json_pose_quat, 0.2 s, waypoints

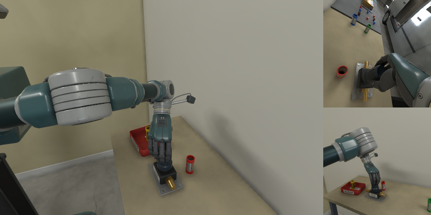R 572 -158 120, 0 -1 -100, -30 -96 1, 41, tips 13 19 124, 21 74 125, 4 75 125, -13 67 122, -27 69 109. Base. Camera 455 -590 535, 21 86 -46, 97 -24 -1
{"arm": {"position": [0.572, -0.158, 0.120], "rotation": [0.005, 0.989, -0.149, 0.001], "gripper": 0.041, "thumb": [0.013, 0.019, 0.124], "index": [0.021, 0.074, 0.125], "middle": [0.004, 0.075, 0.125], "ring": [-0.013, 0.067, 0.122], "little": [-0.027, 0.069, 0.109]}, "base": [0.000, 0.000, 0.000]}

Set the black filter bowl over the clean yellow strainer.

{"arm": {"position": [0.571, -0.160, 0.119], "rotation": [0.002, 0.831, -0.557, 0.002], "gripper": 0.027, "thumb": [0.021, 0.060, 0.109], "index": [0.020, 0.051, 0.119], "middle": [0.005, 0.060, 0.121]}}
